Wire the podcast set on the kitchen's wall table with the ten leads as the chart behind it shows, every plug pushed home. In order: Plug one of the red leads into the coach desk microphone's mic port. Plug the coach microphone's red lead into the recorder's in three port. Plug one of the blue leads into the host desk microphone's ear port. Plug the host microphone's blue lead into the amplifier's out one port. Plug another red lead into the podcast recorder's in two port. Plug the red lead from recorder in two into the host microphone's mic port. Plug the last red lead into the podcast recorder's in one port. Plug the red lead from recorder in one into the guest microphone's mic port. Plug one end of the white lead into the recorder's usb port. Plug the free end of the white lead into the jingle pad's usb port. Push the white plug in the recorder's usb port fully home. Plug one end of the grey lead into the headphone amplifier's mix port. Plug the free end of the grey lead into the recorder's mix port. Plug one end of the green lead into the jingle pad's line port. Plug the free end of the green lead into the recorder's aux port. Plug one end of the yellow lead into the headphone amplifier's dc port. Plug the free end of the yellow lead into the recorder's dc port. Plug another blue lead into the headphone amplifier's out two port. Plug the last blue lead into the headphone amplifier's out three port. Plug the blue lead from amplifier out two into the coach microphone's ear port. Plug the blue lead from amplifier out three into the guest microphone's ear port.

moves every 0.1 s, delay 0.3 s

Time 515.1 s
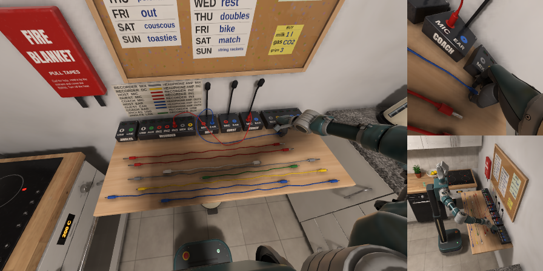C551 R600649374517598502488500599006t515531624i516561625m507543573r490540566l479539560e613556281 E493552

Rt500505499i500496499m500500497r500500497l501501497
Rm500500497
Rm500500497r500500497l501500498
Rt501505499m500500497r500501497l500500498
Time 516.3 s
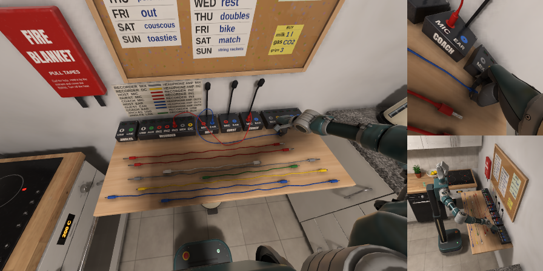C551 R600649373517598502488500599000t515536624i516558624m507544564r490541557l478540552e613556281 E493552

hold
R499499499
hold
hold
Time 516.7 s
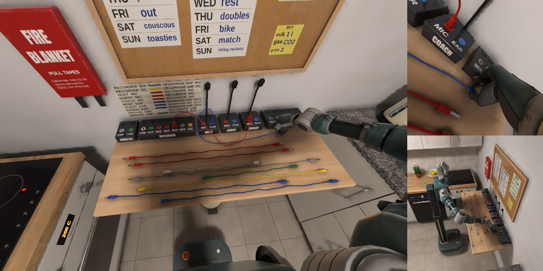C551 R600646373517599502488500599000t515536623i516557624m507545563r490543556l478541551e614555280 E493552

Re500503499
Re501509497
Re502514494
Re502516494
Re502515493
Re501516494
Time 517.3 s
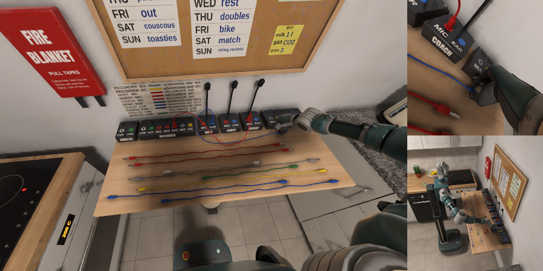C551 R600646373517599502488500599000t515536623i516557624m507545563r490543556l478541551e615558278 E493552

Re500515496
R499500498e500513495
Re500513495
Re499516496
